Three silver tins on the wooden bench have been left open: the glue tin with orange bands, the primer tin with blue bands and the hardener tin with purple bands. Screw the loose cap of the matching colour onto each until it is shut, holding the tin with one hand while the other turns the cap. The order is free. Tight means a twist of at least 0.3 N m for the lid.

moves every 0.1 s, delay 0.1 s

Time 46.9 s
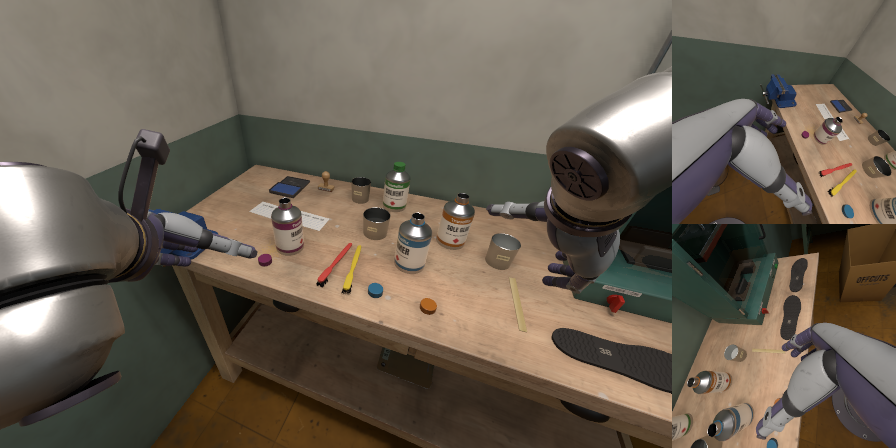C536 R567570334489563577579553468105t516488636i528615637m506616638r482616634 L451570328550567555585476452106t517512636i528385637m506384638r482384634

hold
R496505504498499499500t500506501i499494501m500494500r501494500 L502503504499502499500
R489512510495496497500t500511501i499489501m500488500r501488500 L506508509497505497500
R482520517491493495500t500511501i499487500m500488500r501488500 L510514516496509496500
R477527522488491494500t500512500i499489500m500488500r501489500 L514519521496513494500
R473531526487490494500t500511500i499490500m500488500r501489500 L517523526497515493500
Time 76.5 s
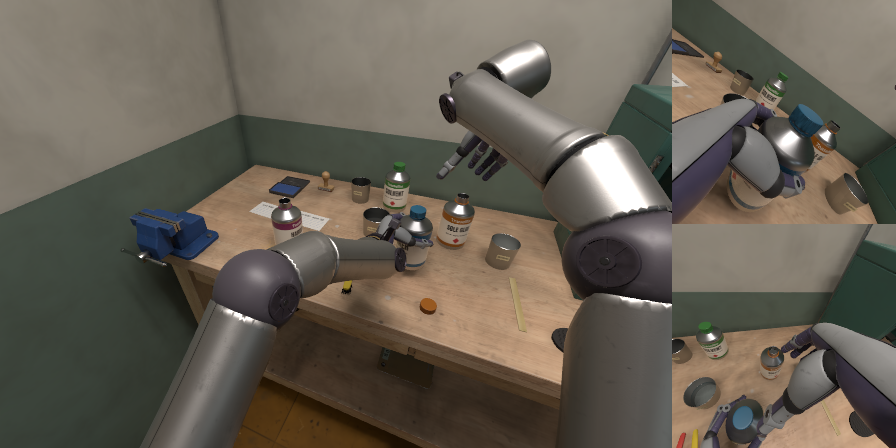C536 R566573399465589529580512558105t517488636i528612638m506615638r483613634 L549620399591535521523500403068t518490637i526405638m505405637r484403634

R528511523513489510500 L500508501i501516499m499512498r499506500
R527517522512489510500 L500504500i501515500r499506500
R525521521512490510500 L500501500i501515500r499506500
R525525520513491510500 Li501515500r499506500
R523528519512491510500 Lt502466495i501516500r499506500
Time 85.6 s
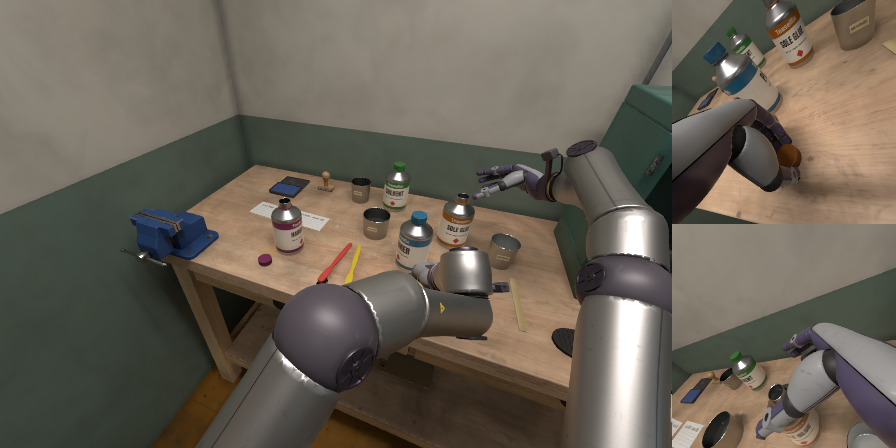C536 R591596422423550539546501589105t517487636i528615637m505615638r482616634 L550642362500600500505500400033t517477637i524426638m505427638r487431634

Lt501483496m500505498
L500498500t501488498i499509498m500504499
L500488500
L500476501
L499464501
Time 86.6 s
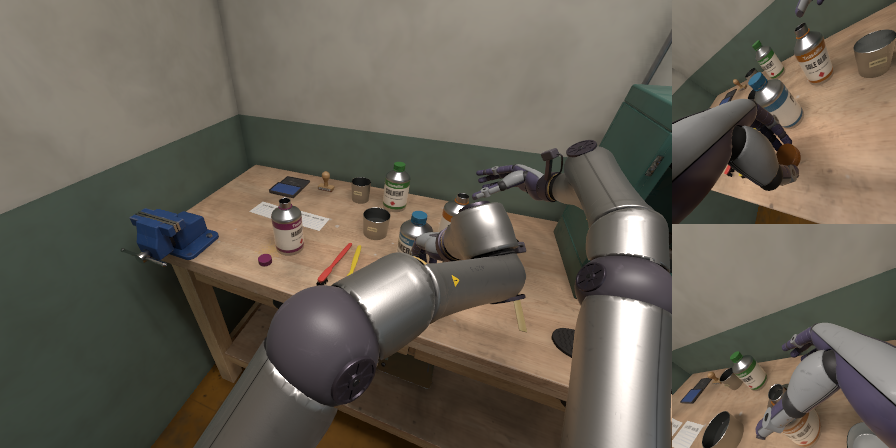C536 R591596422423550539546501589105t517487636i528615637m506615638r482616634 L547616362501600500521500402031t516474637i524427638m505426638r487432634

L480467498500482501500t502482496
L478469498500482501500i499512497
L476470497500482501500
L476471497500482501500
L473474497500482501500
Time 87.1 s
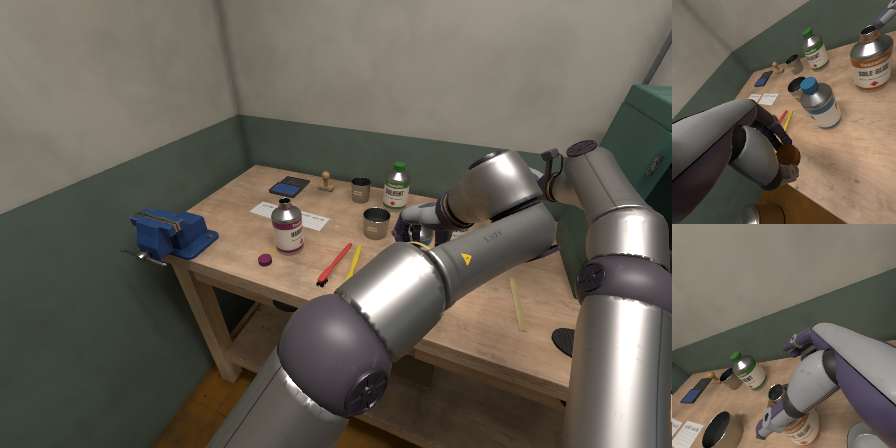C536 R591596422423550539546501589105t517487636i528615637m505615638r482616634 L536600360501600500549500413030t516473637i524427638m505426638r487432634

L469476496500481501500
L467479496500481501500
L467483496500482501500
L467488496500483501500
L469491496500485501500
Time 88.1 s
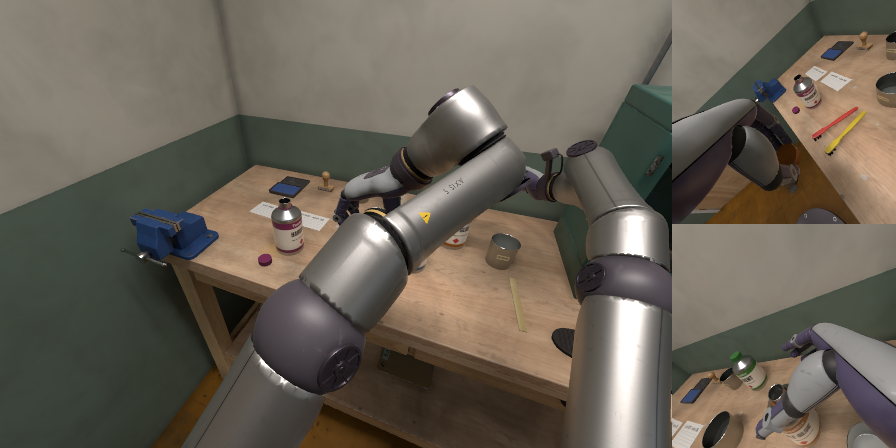C536 R591596422423550539546501589105t517487636i528615637m505615638r482616634 L509584356500600501586500450030t517474637i524427638m505427638r487432634

hold
hold
R495512501
R490525502
R487534504
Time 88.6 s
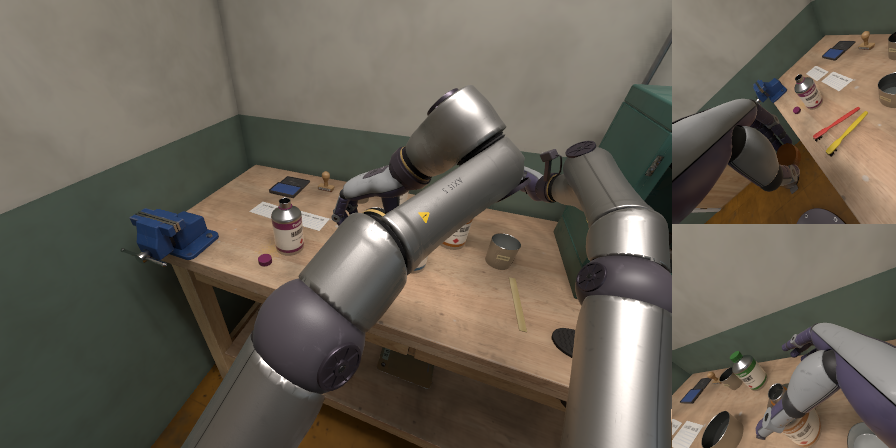C536 R590598422423550539546501589105t517487636i528615637m506615638r482616634 L508584356500600500587501450031t517474637i524427638m506427638r487432634

R486539506
R485541507501500499500
R485538507
R488530506
R493520504
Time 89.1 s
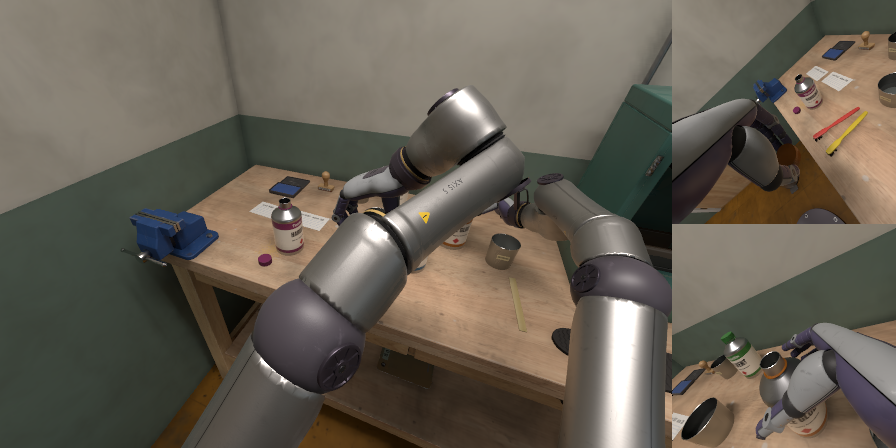C536 R581620425423550540546500589105t517487636i528615637m505615638r482616634 L508584356499600500587501450031t517474637i524427638m506427638r487432634

R496511502
R499504500
hold
R500500500
hold
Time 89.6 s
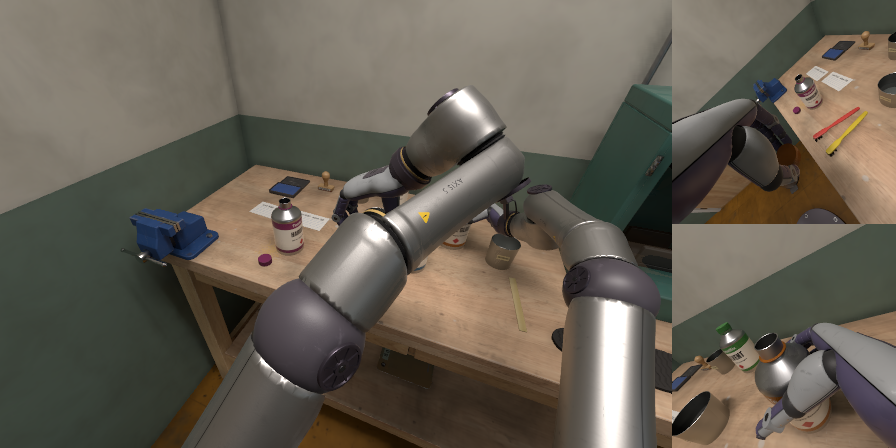C536 R580624426423550540546500589105t517487636i528615637m505615638r482616634 L508584356499600500587501450031t517474637i524427638m506427638r487432634

hold
Rt500509501m500496499r500495500
hold
Rt500508501m500496500
Rt500505500m500494500r500496500
Rt500505500m500494500r500496500
Rm500495500r500496500
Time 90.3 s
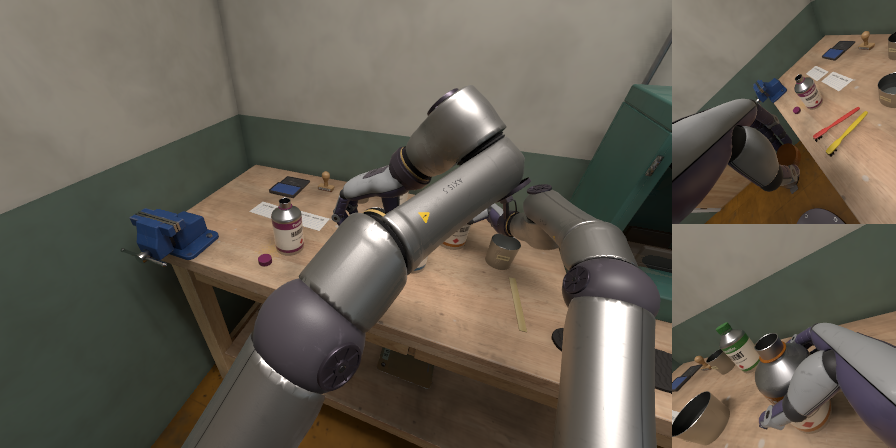C536 R580624426423550540546500589099t517497637i528615637m506610638r483611634 L508584356499600500587501450031t517474637i524427638m505427638r487432634

Rt500505500m500495500r500496500
Rt500506500m500495500r500496500
Rt500506500m500495500r500496500
Rt500506500m500495500r500496500
Rt500505500m500495500r500496500
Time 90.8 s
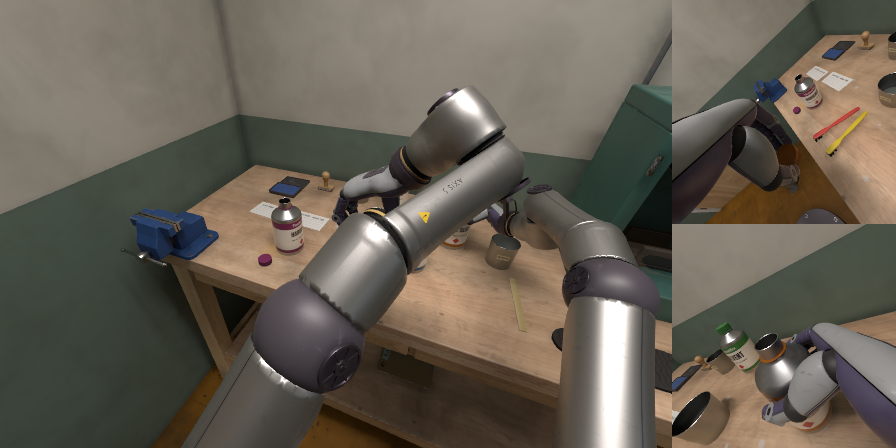C536 R580624426423550540546500589086t517505637i528615637m506602638r483604634 L508584356499600500587501450031t517474637i524427638m506427638r487432634

Rt499500500m500495500r500496500
Rt500501500i500499500m500499500r500499500
Rt500513500i499492503m500497500r500501500
Rt501528497i499485504m500493499
Rt502536495i499480504m500489499
R500493500i499483503
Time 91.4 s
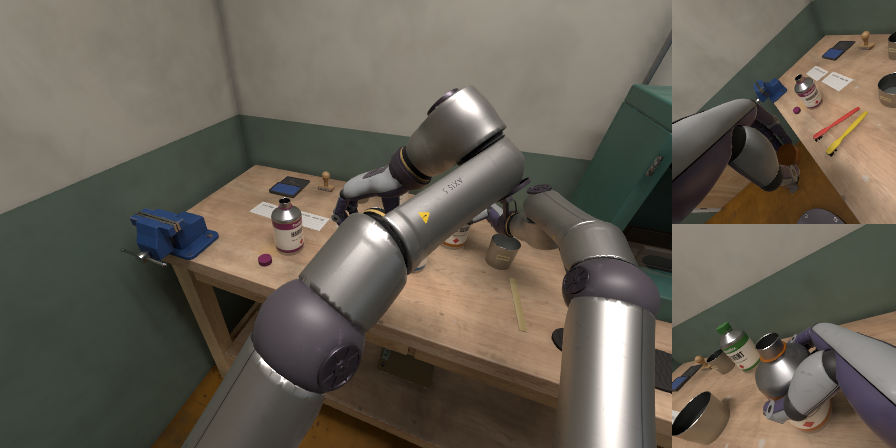C536 R580624426423550540546500589079t517509637i528611638m506598638r484602634 L508584356499600500587501450031t517474637i524427638m505427638r487432634

R500481499t502535494i499482503m500487498r500498500
R497475488500499500500i499487502m500486498 Lt500488497i499508498
R491480469500498500500t505534494i499488502r500495500
R487488454500498500500
R486495449500497500500
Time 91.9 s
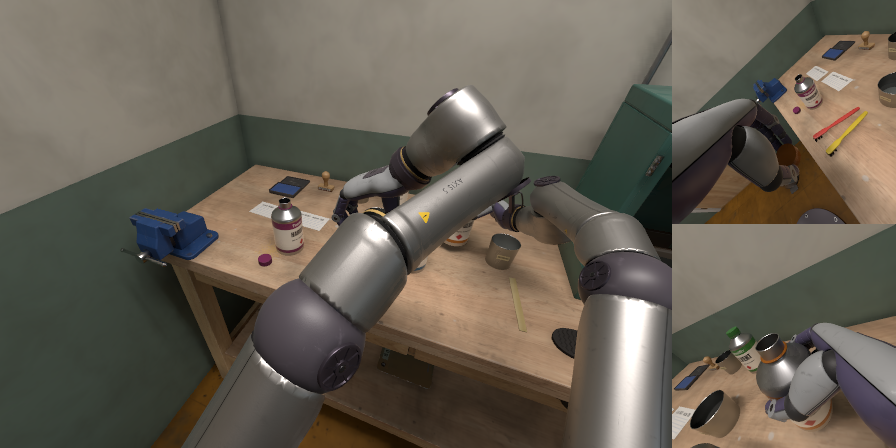C536 R578616420422550539545500589075t515511637i528607639m506598638r484602634 L508584356499600500587501450031t516474636i524427638m505427638r487432634

R484499447500497500500i499487502r500495500
R484500448500497500500
R480499448499496500500
R475499451499496500500
R469500455500496500500i500489502r500495500
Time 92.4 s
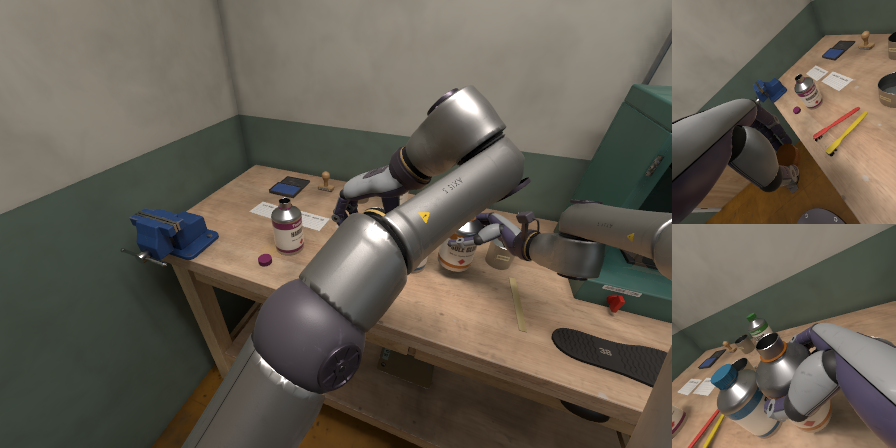C536 R569615392421550536541500591074t517511637i527606639m505598638r484601634 L508584356499600500587501450031t516474636i524427638m505427638r487432634

R464500460
R458500464499496500500
R455500468499496500500
R452500473500496500500 Lt502488498
R451500477500497500500
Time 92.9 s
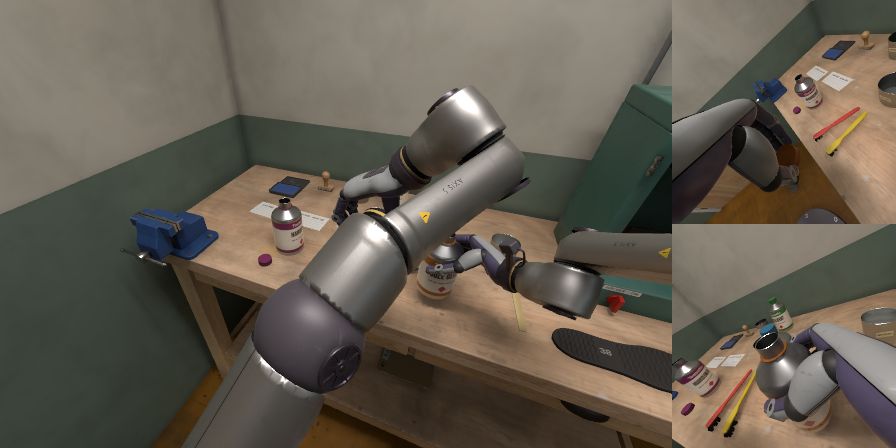C536 R546615369419550532537500593075t517511637i528607639m505598638r484601634 L508584356499600500587501450031t516474636i524427638m506427638r487432634

R448500480500497500500
R447500483500496500500
R449500486
R451500488500497501500
R458500490
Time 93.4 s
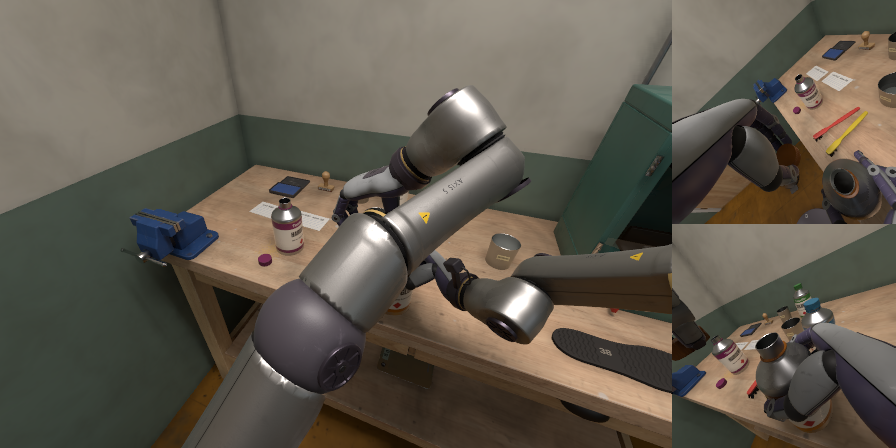C536 R518615359418550528532500595075t517511637i528607639m505598638r484601634 L508584356499600500587501450031t516474637i524427638m505427638r487432634

R471499494500498500500
R482499496i500488502r500495500
Ri500488502
R498499499t502534494i500489502
Ri500489502
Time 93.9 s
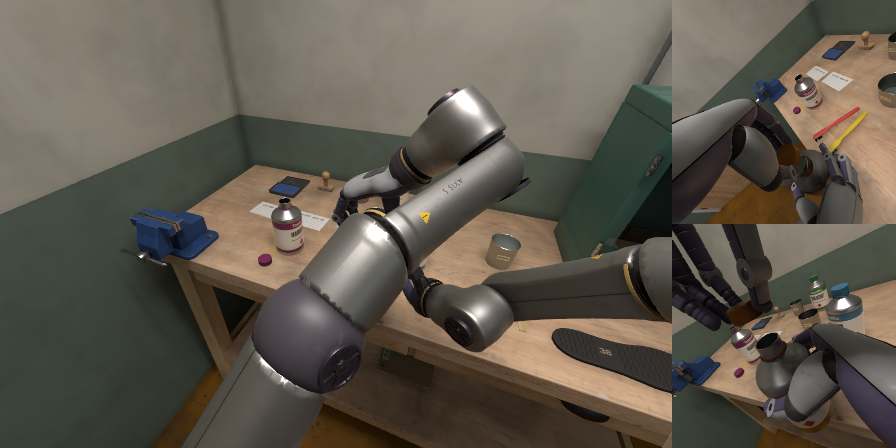C536 R506615356417550526530500595074t517511637i528606639m506598638r484601634 L508584356499600500587501450031t516474637i524427638m505427638r487432634

Ri500489502
Ri500489502
Ri500489502
Ri500489502 L500505499
Ri500489502 L501513499
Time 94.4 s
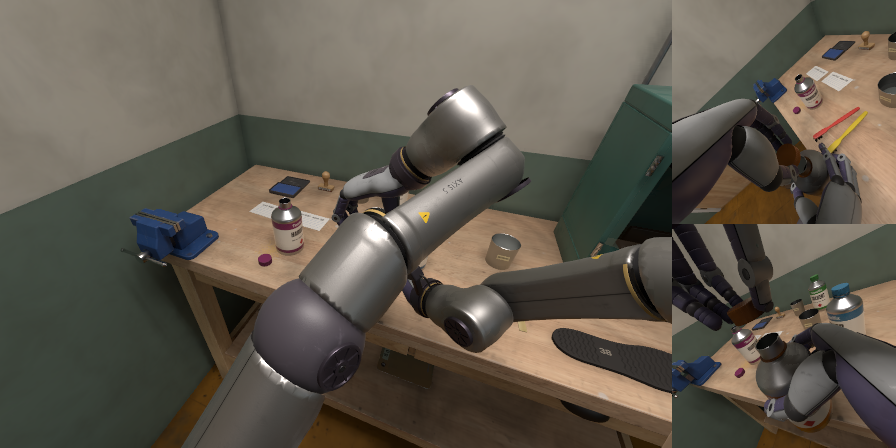C536 R506615356417550526530500595075t517511637i528607639m506598638r484601634 L508584356499600500587501450031t516474637i524427638m505427638r487432634

Ri501489502 L501517499
Ri501489502r500494500 L500515499
Ri501489502r500494501 L499509499
Ri501489502r500494501 L500504499t503488498m500505498
Ri501490502r500495500
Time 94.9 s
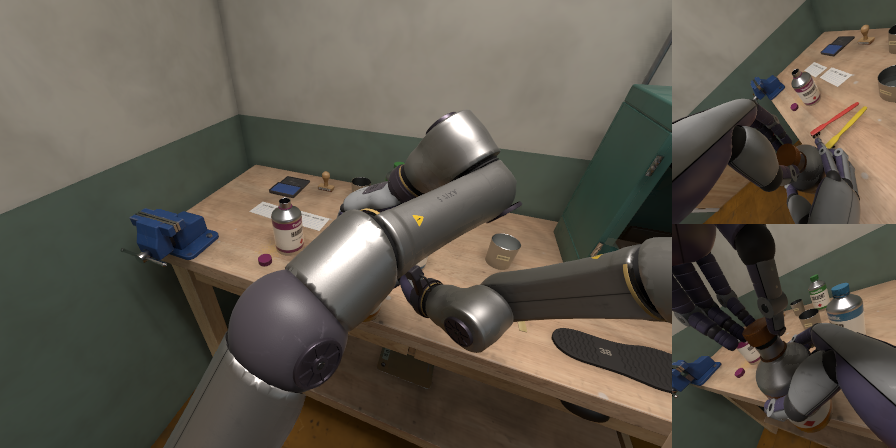C536 R506615356417550526530500595075t517511637i528607639m505598638r484601634 L509591356499600500586501450031t516474637i524427638m506427638r487432634

Ri501490502r500496500 L500500500500501499500
Ri501490502r500496500 Lt501487498
Ri501489502r500495500
Ri501489502r500495500
Ri501489502r500495500
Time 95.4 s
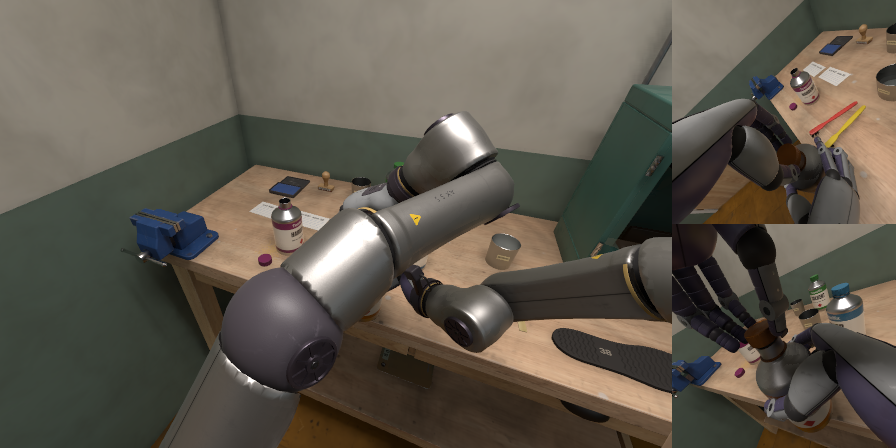C536 R506615356417550526530500595075t517511637i528607639m505598638r484601634 L509592356500600500586500449031t517474637i524427638m506427637r487432634

Ri501490502r500495500
Ri501490502r500495500
Ri501490502r500495500 L500502500
Ri501489502r500495500 L499503499
Ri501489502r499495500 L499504499
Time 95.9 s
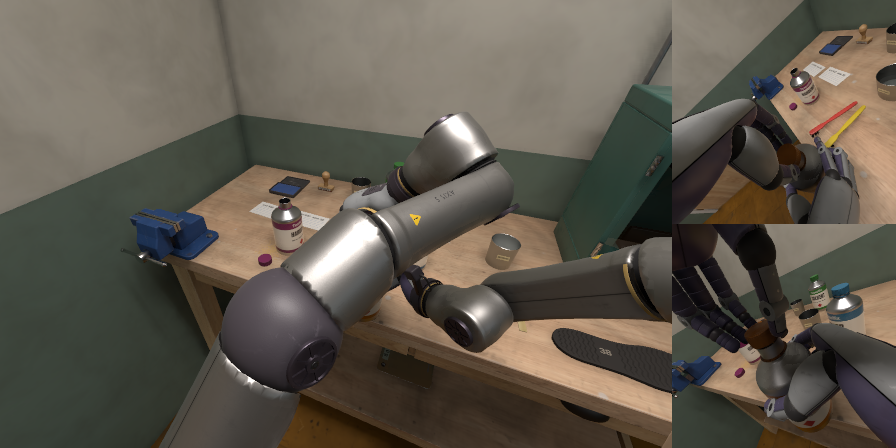C536 R506615356417550526530500595075t517512637i528608639m506598638r484601634 L509592356500600500586500449031t517474637i524427638m506427637r487432634

Ri501489502r499495500 L500505500
Ri501490502r499495500 L500505500
Ri501490502r499494501 L500504500
Ri501490502r499494501 L500504500
Ri501490502r499495500 L500505500
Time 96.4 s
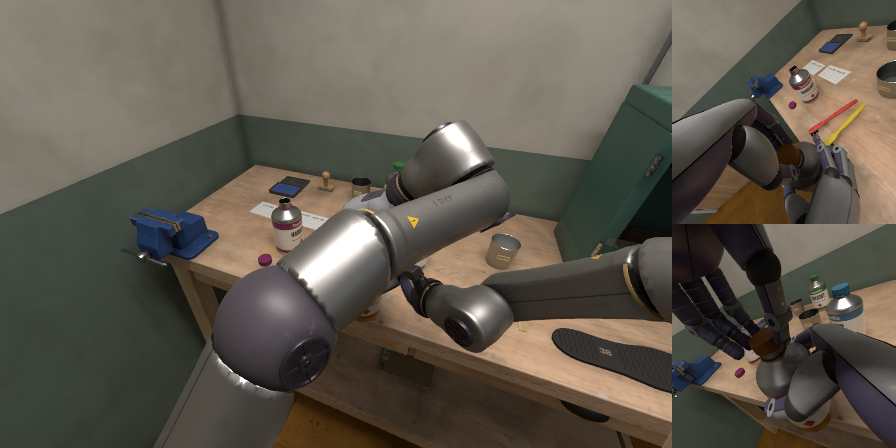C536 R506615356417550526530500595075t517512637i528608639m505598638r484601634 L509595355500600500586500449031t517474637i524427638m506427637r487432634

Ri501490502r499496500 L500504500
Ri501490502r499496500 L500504500t500487497i499509498m500504499
R500499500t504533494i501490502r499495500 L500499500t500484496i499510497m500505498
Ri501490502r499495500
Ri501490502r499495500
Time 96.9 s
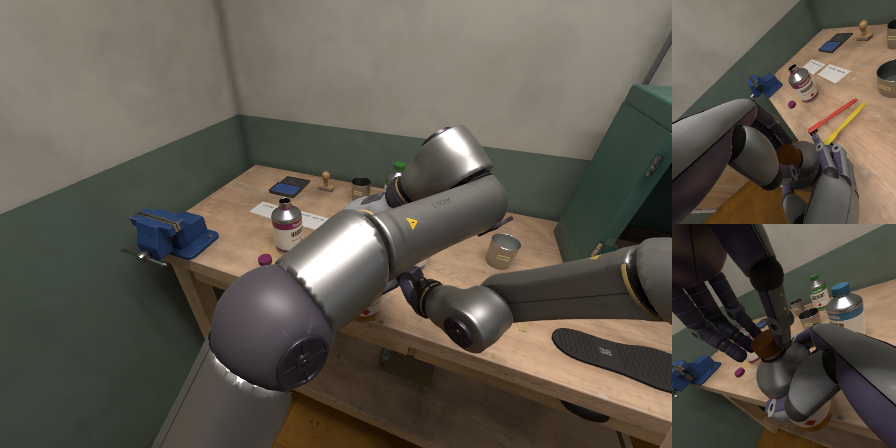C536 R506616356417550526530500595075t516512637i528608639m506599638r484602634 L509595355500600501586500449030t517474637i524427638m506427638r487432634

Ri501490502r499495500 Li499511497
Ri501490502r499495500
Ri501490502r499495500
Ri501490502r499494501 L500500500500505500500t500488498i499508498m500504499
Ri502490502r499494501 L500501500500516500500
Ri502490502r499494501 L500500500500529500500
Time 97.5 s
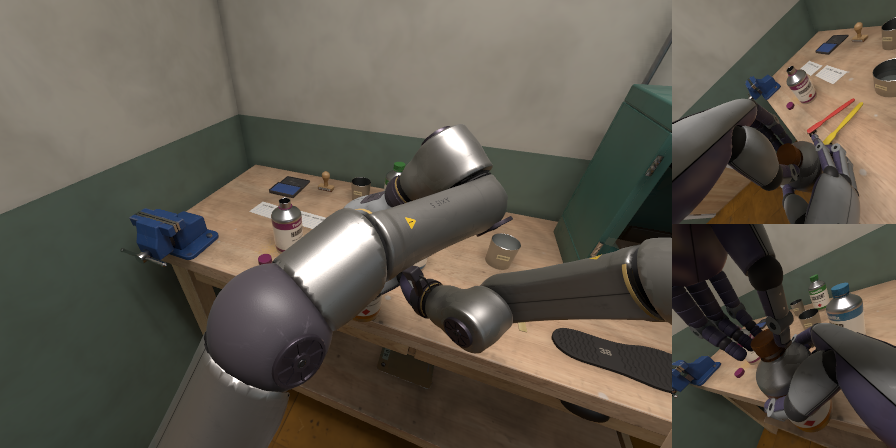C536 R506616356417550526530500595075t517512637i528608639m506599638r484601634 L509595356500600500580500440031t517474637i524427638m506427638r487432634

Ri502490502r499496500 L501500499499541500500t500486496i499509497
Ri502490502r499496500 L501501499500548500500t500484496i499511497m500505498
Ri502491502r499496500 L500501499500552500500t500482496i499512497m500506498
Ri502491502r499496500 L501500498500550499500
Ri502491502r499496500 L500500498500549499500
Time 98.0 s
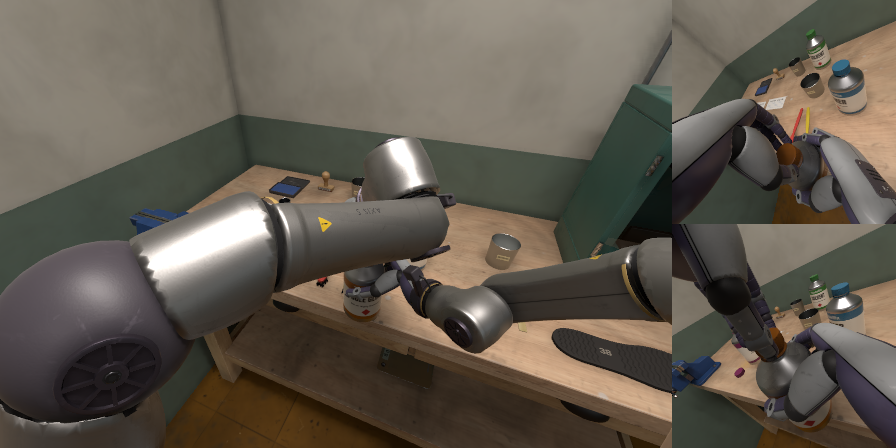C536 R506616356417550526530500595075t517512637i528609639m505599638r484601634 L509595356499600500507500400030t516473637i524427638m505427638r487432634

Ri502490502r499496500 L500500499500547499500
Ri502490502r499495500 L500500499500541499500
Ri502490502r499495500 L500500500500538499500
Ri502491502m499486499r499495500 L500500500499537499500
Ri502491502r499495500 L500501500499536500500
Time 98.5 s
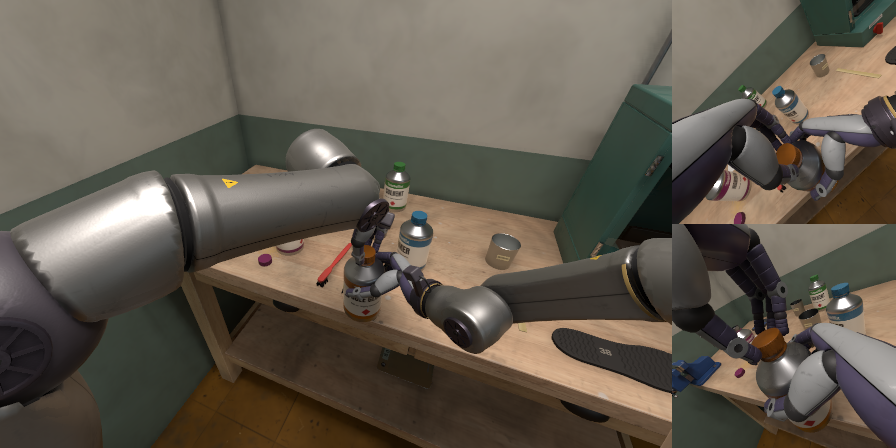C536 R506615356417550526530500595075t517512636i528608639m506599638r484601634 L509595355499600501440501420030t516473637i524427638m505426638r487432634

Ri502491502r499495500 L500501499500537500500
Ri502490502m499485498r499495500 L500501499499541500500
Ri502490502m499485498r499495500 L500500499499543500500
Ri502490502m499485498r499495500 L501501500499540499500
Ri502491502m499485498r499495500 L500501499499534499500
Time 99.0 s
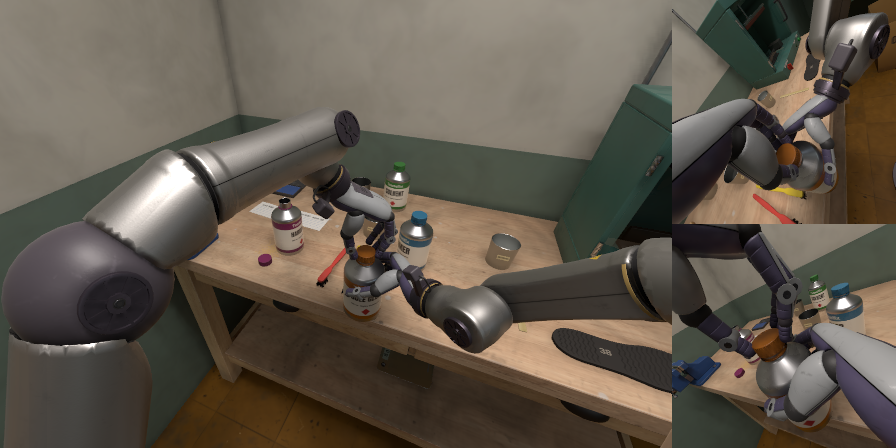C536 R506615356417550526530500595075t517512636i528608639m505599638r484601634 L509595355500600502401500488030t516473637i524427638m505426638r487432634

Ri502491502m499485498r499495501 L500501499499522500500
Ri502491502m499485498r499495501 L500501500499510500500t503483496
Ri502490502m499485498r499495500 Lt502486496i499510497
Ri502490502m499485498r499496500 Lt502488497i499509498m500505498
Ri502490502m499485498r499496500 Lt502489497i499508498
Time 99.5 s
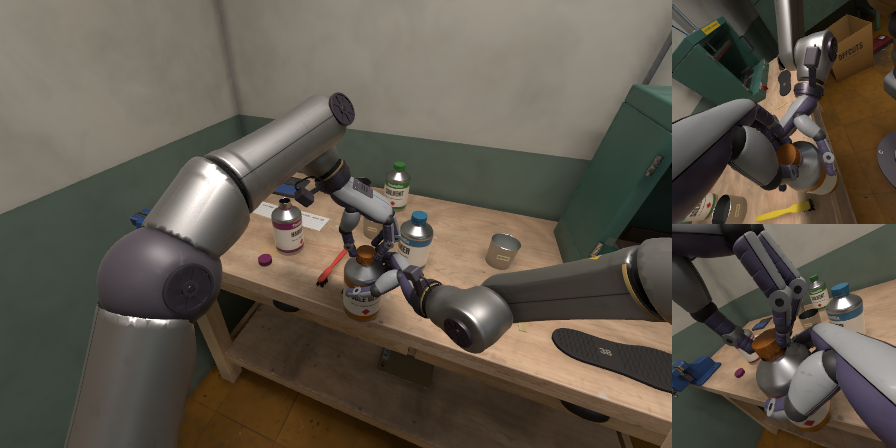C536 R506615356417550526530500595075t517512636i528608639m505599638r484601634 L509596355501600501400501508030t516474637i524428638m505427638r487432634

Ri502491502m499485498r499495500 Lt501494499i500504499m500502499
Ri502491502m499485498r499495500 Lt500499500i500499500m500499500
Ri502491502m499485498r499495500 Lt500501500r500499500
Ri502491502m499485498r499495500 Lt500501500i500498500m500498500r500498500
Ri502490502m499485498r499495500 L501501499500495500500t500502500i500498500m500497500r500497500
Ri502490502m499485498r499495500 L501502499500488500500t500503500i500496500m500496500r500496500
Ri502490502m499485498r499495500 L501501499500480500500t501507500i501491500m500492500r499489500
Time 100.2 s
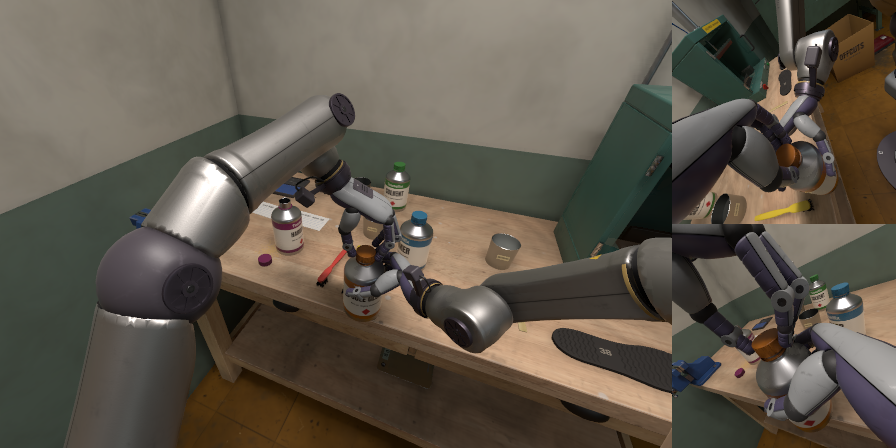C536 R506615356417550526530500595075t517512636i528608639m505599638r484601634 L509596355500600501400500503036t516477637i525425638m506424638r487430634

Ri502491502m499485498r499495500 L501501500500474500500t501505500i501493500m500494500r499489500
Ri502491502m499485498r499495501 L500500500500468500500t501502500r499490500
Ri502491502m499485498r499494501 L500500501501463500500t500499500
Ri502490502m499485498r499495501 L500499501501461500500
Ri502490502m499485498r499496500 L501499500501461499500
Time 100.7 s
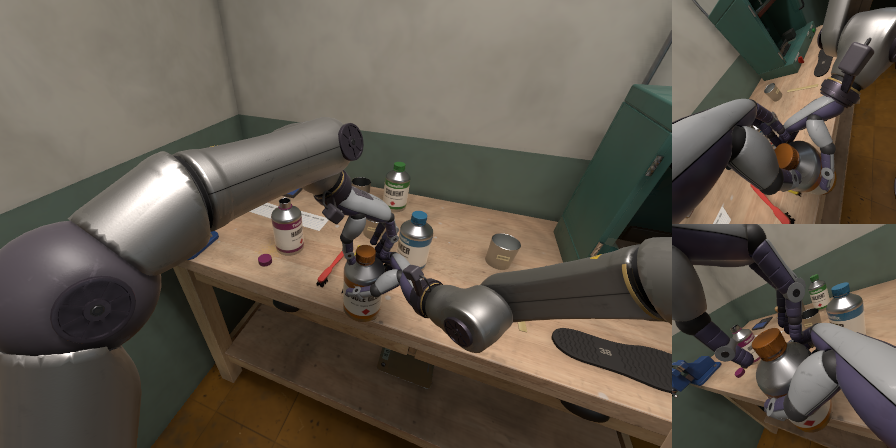C536 R506615356417550526530500595075t517512636i528609639m506599638r484601634 L510597355500600500411500455048t516481637i525417638m506417638r485417634

Ri502490502m499485498r499496500 L501499500501463499500
Ri502491502m499485498r499496500 L501499500501464500500
Ri502491502m499485498r499496500 L501499501501464500500
Rt502532494i502491502m499485498r499496500 L501499501501463500500
Ri502490502m499485498r499496500 L500500502501459500500
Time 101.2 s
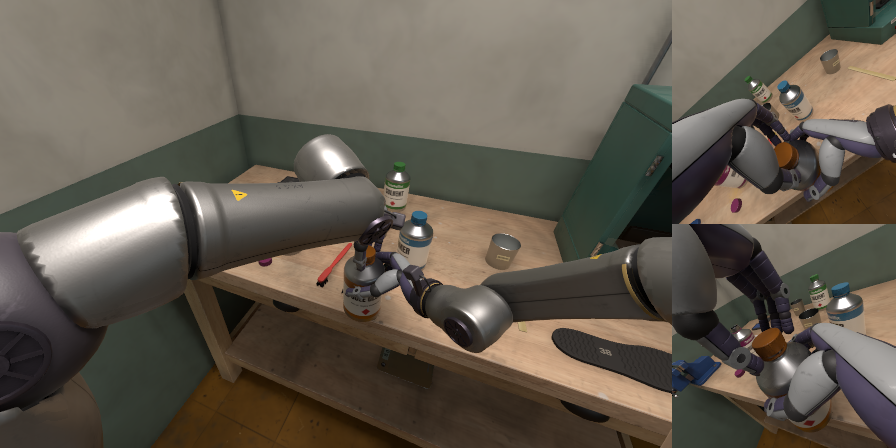C536 R506615356417550526530500595075t517512636i528609639m506599638r484601634 L510597355501600500462500407047t516481637i525417638m505417638r485417634

Rt502532495i502490503m499485499r499495500 L500500502501453500500
Ri502490503m499485499r499495500 L500499502501449500500
Ri502490503r499495500 L499499502500449501500
Ri502488502m499486498r499496500 L499500501500455501500
Rt502534494i502488503m499487498r499496500 L500501500500462501500
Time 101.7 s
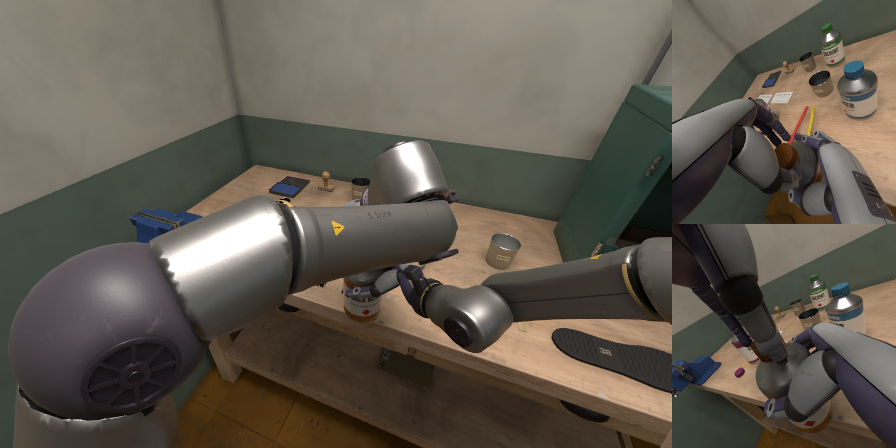C536 R506615356417550526530500595077t517511637i528612638m506598638r484601634 L509596356502600501546500411047t516481637i525417638m505417638r485417634

Ri502488503m499487498r499496500 L499501500500470501500
Rt503534494i502488503m499487498r499496500 L499501501499476500500
Ri502488503m499487498r499496500 L499500500499485500500
Ri502488503r499496500 L500500500500493501500
Ri502488503r499496500
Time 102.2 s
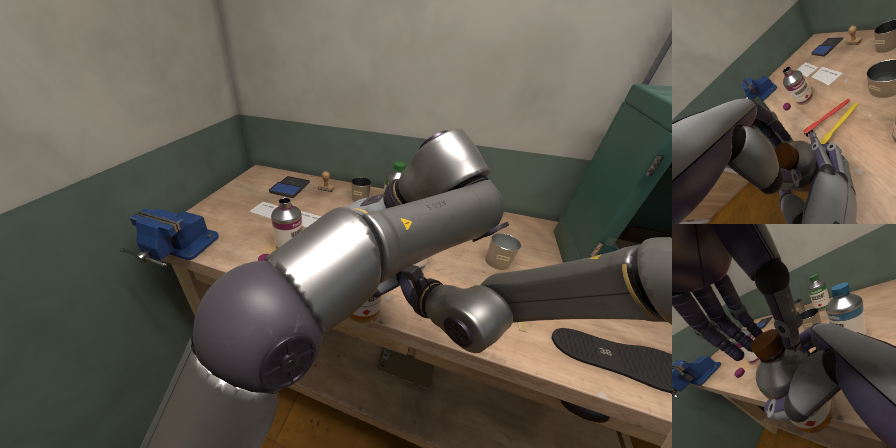C536 R506615356417550526530500595078t516511637i528612638m506598638r484601634 L509596356502600502585500447047t516481637i525417638m505417638r485417634

Ri502488503r499496500 L500501500
Ri502488503r499496500
Rt504534495i502488503r498496500 Lt500499500i500501500r500501500
Ri502488503r498496500 Lt500494500i499506500m500505500r500505500
Ri502488503m499487498r498496501
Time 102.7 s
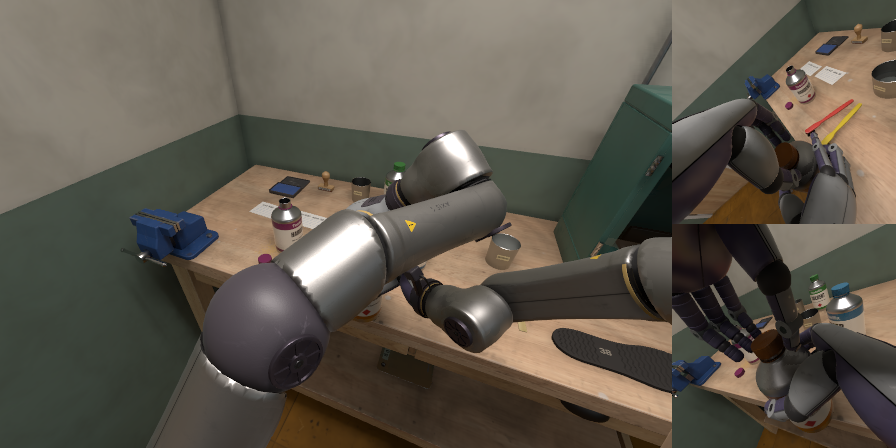C536 R506615356417550526530500595078t516511637i528612638m505598638r484601634 L509597356501600502585500447046t516480637i525418638m506417638r485417634

Ri502488503m499487498r498496501 Lt500495500i499506500m500505500r500505500
Ri502488503m499487498r498496500 Lt500496500i499506500m500505500r500505500
Ri502488503m499487498r498497500 Lt500496500i499506500m500505500r500505500
Rt504535494i502488503m499487498r498497500 Lt500496500i499506500m500505500r500505500
Ri502488503m499487498r498496500 Lt500499499i500502499m500501499r501506500
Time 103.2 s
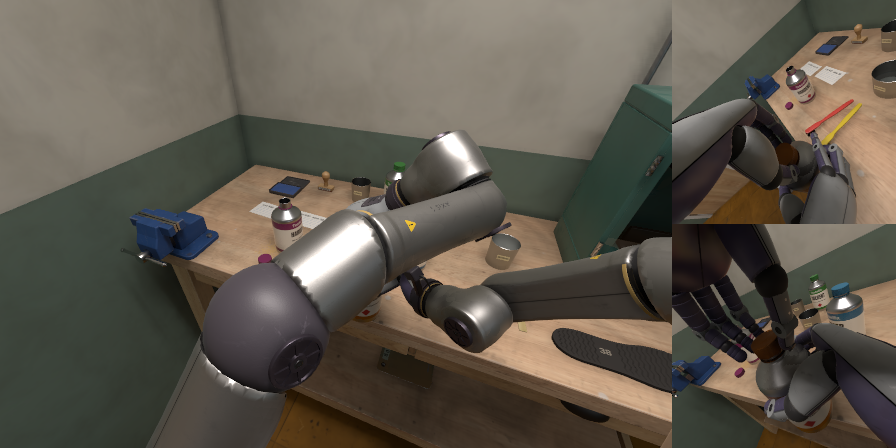C536 R506615356417550526530500595078t516511637i528612638m505598638r484601634 L509597356501600502585500447032t517474637i525426639m505424638r486425634

Ri502488503m499487498r498496500 Lt501486496i499509497m500504498
Ri502488503m499487498r498496500 Lt502473492i499515495m500507497
Ri502488503m499487498r498496500 Lt503467488i498520493m500510496
Ri502488503m499487498r498496500 L500499500500508500500t503469489
Ri502488503m499487499r498496500 L500500499500520500500t503469489i498521493m500512496r500501500
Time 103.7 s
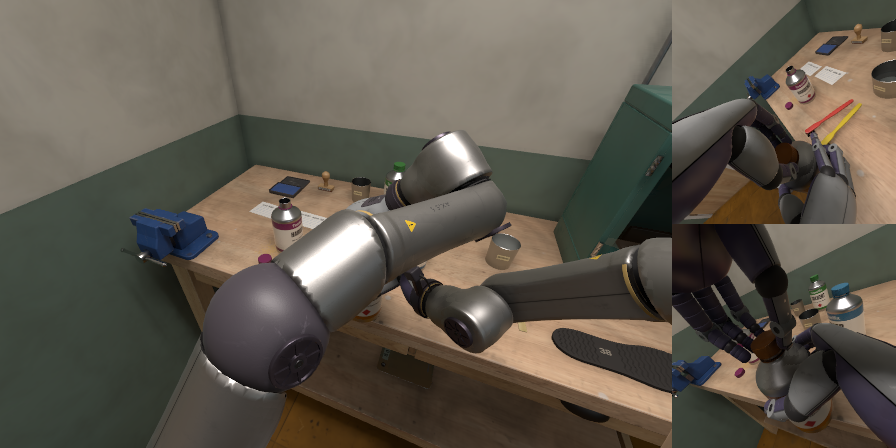C536 R506615356417550526530500595078t516511637i528612638m505598638r484601634 L509597356501600502584501446028t517470636i524427638m505424638r487431634

Ri502488503m499487498r498496500 L500499499500533500500
Ri502488503m499487498r498496500 L500500499500544501500
Ri502488503m499487498r498496500 L500500498500550501500
Ri502488503m499487498r498496500 L500500497500551500500
Ri502488503m499487498r498496500 L499500497500549500500
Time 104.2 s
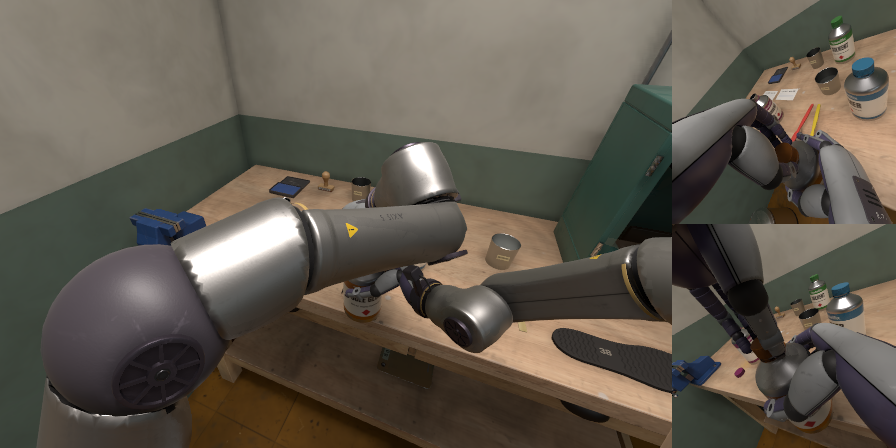C536 R506616356417550526530500595078t517511637i528612638m505598638r484600634 L509597356500600502536502407028t517470636i524428638m505424638r487431634

Ri502488503m499487498r498496500 L499500498500543500500
Ri502488503m499487498r498496500 L499500499500536499500
Ri502488503m499487498r498496500 L499499500501529499500
Ri502488503m499487498r498496500 L499499500501525500500
Ri502488503m499487498r498496500 L499500500500523500500
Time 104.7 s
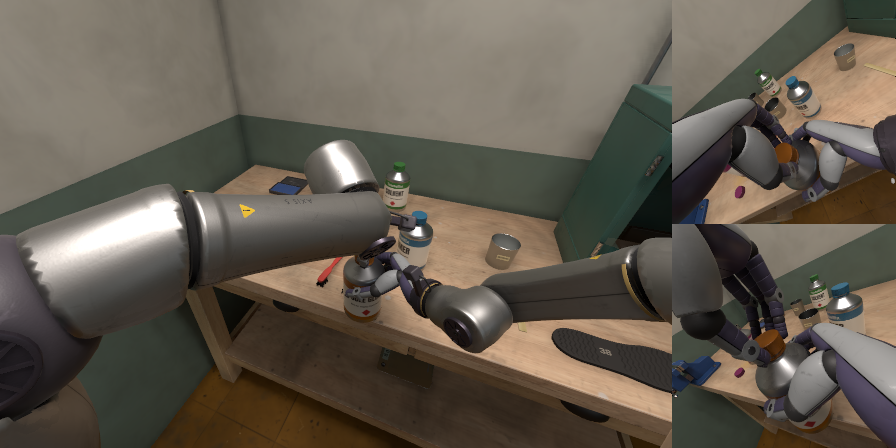C536 R506615356417550526530500595078t517511637i528612638m505598638r484600634 L509597355500600502462502407028t517470636i524428638m505424638r487431634

Ri502488503m499487498r498496500 L499500500500523500500
Ri502488503m499487498r498496500 L499500500500523500500
Ri502488503m499487498r498496500 L499500500499523500500t500469489
Ri502488503m499487498r498496501 L499500500500523501500
Ri502488503m499487498r498496501 L500500500500520501500
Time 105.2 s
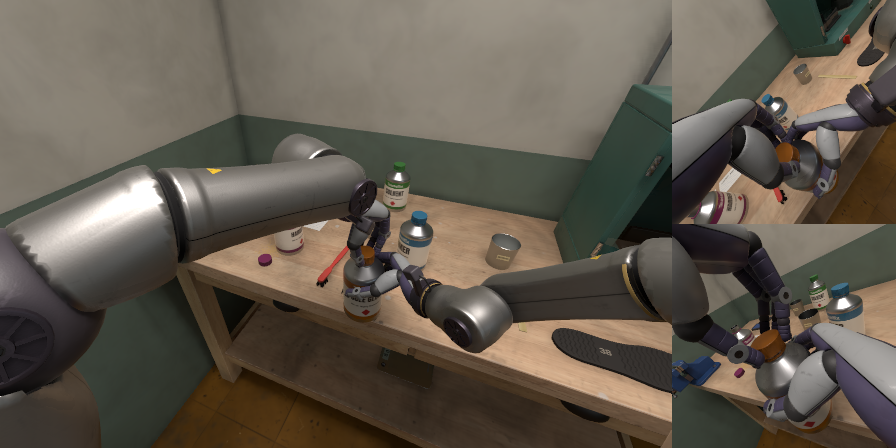C536 R506615356417550526530500595078t517511637i528612638m506598638r484600634 L509597355501600502427502432027t521470636i524427638m506425638r487431634

Ri502488503m499488498r498496500 L500500500500495500500t495470489
Ri502488503m499488498r498497500
Ri502488502m499487498r498497500
Ri502488503m499487499r498497500
Ri502489502m499487498r498496500
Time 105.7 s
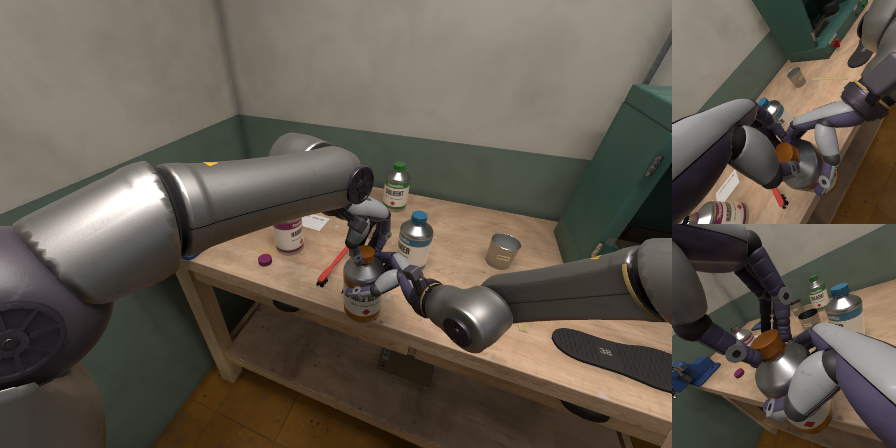C536 R506615356417550526530500595076t518512637i528609639m506598638r484601634 L509597355501600503425502434027t519470636i524427638m505425638r487432634

Ri502491502m499486498r498496500 L500500500500503500500
Rt502533494i502489502m499486498r498496500 L499500500500512500500
Ri502490502m499485498r498495500 L499501500499519501500t496471489
Rt501533494i502491502m499486498r498495500 L500501499499514500500
Ri503491502m499485498r498495501 L500501499500506500500
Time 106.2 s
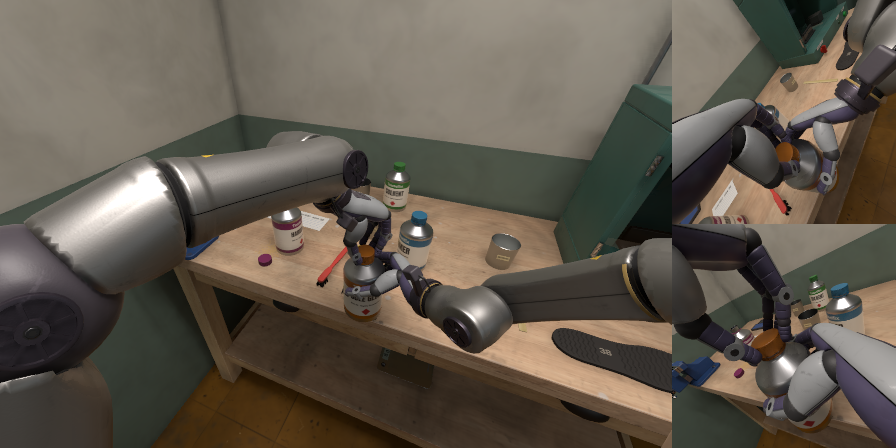C536 R506615356418550527531500595075t519512637i528608639m505599638r484601634 L509597355501600502416502446027t521470636i524427638m506425638r487432634

Ri503491502m499485498r498495501 Lt493471489
Rt500533494i503491502m499486498r498495500
Ri503491502m499486498r498496500 Lt496479493i499515495m500508497
R500499500i503491502m499486498r498497500 Lt498494499i500504499m500502499
Ri503490502m499485498r498496500 Lt500501500i500499500m500499500r500499500
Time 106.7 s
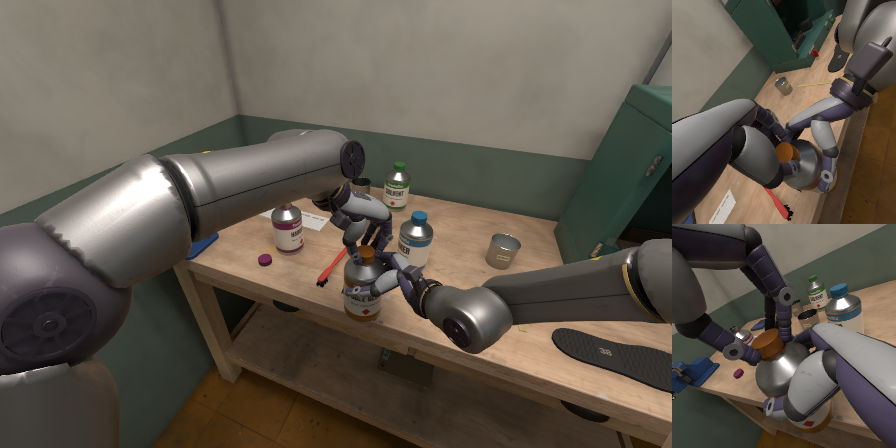C536 R506615356418550527531500595075t518512637i528609639m505599638r484601634 L509597355501600503414502449027t521470636i524427638m505425638r487432634

Rt500533495i503490502m499485498r498495500 Lt499502500i500499500m500499500r500498500
Ri503491502m499485498r498495500 L500498499t499502500i500499500m500498500r500497500
Rt502533495i503491502m499485498r498495501 L499487500t499502500i500499500m500498500r500497500
R502500500i503491502m499485498r498495501 L497477501500499500500t498507500i501495500m500494500r499492500
R512500502i503491502m499485498r498495501 L489478503500493500500t497511500i501488499m500489499r499485500
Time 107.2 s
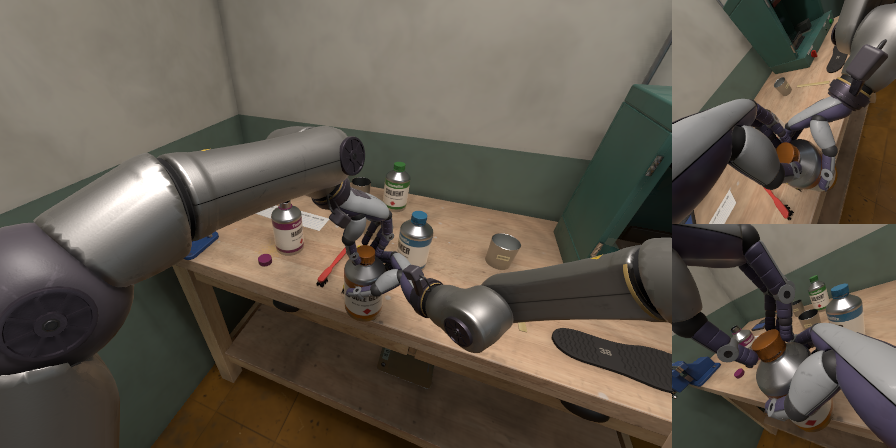C536 R506615356417550526530500595075t516512637i528609639m505599638r484602634 L508593355501600502413502450034t522473637i525423639m506421638r486428634

R524500505500501500500i503491502m499485498r498496500 L480487505500487500500t496514500i501485499m500486500r499486500
R536499508500502500500i503491502m499485498r498496500 L473499507500484500500i501490499m500492500r499487500
R543500510500502500500i503491502m499485498r498496500 L471508508500482500500t498506500i500496500
R547499513500502499500t503533494i503490502m499485498r498496500 L470512508500482500500
R549500515500502499500i503490502m499485498r498496500 L470513508500482500500t499501500
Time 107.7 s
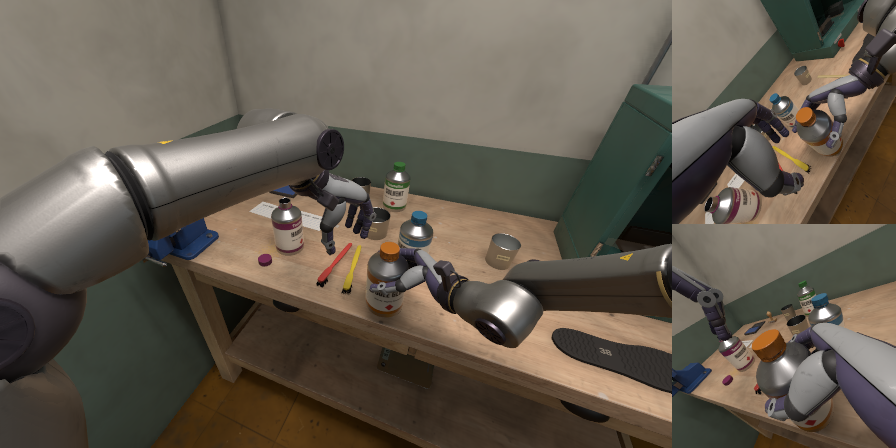C536 R524616360418549528532500595075t516512637i528609639m506599638r484602634 L496591358501600502430502429062t518487637i526409638m505409638r485410634

R549500517499503500500i503491502m499485498r498496500 L470513509500482500500
R547500519499503500500t503532495i503491502m499485498r498495500 L472513510500482500500
R544499522500502499500i503491502m499485498r498495500 L473513512500482500500
R543499525500503499500i503490502m499485498r498495500 L474514513500482501500
R541499529i503490502m499485498r498495500 L474515515500482501500
